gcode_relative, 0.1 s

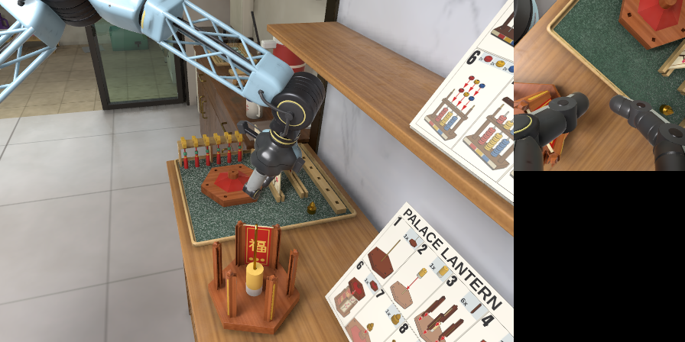R 702 -311 994, 6 36 -93, 97 18 13, 22, tips 0 -24 175, 30 120 161, 0 22 178, -30 125 157. Base. Camera 174 -806 1533, 59 57 -57, 71 -70 3

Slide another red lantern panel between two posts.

G91 G1 X18.4 Y18.3 Z-1.5 A3.5 B-0.1 C-5.5 S22.7
